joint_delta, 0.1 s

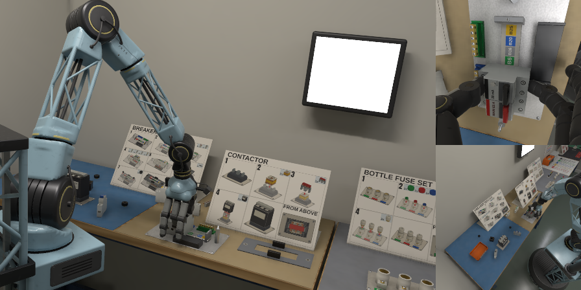R joints -38 24 -45 132 53 28 110, 584 8 66, 22 8 -97, -91 -34 -23, 59, tips 0 -44 175, 30 94 176, 0 39 178, -30 95 177. Torso joints 489. Base. Camera -426 -976 680, 74 63 -23, 66 -74 11

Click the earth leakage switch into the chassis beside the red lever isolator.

R512510514499517495485485t500533491i500500500m500449479r500500500 B500500500
